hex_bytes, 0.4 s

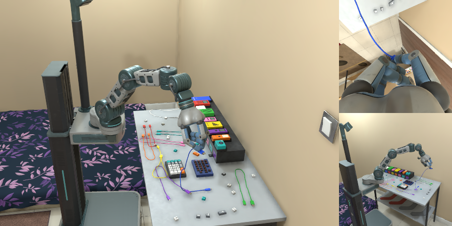R 130 736 1132, 31 85 -42, 51 -52 -68, 0, tips 0 21 128, 9 0 153, 0 -19 96, -9 0 153. Base. Camera 1115, 1 46 89, 100 -2 0

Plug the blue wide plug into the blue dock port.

8788C477D80C839782FFF800800800800800800800800800800800800800800800
